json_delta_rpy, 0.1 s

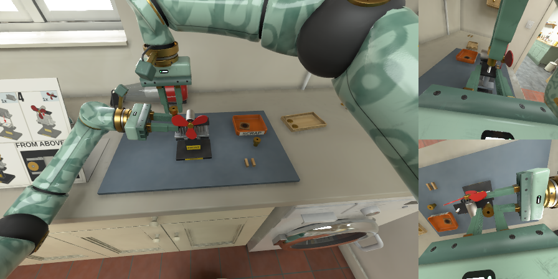R 518 61 1108, 0 -1 -100, -1 100 -1, 24. L 519 66 1054, 1 -99 -14, -100 -1 1, 32. Base. Head -5 46. Camera 155 -6 1353, 69 -6 -72, -8 -100 0

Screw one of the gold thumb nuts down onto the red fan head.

{"right": {"position": {"x": -0.1, "y": -0.4, "z": -2.5}, "grip": 0.00}, "left": {"grip": 0.00}}
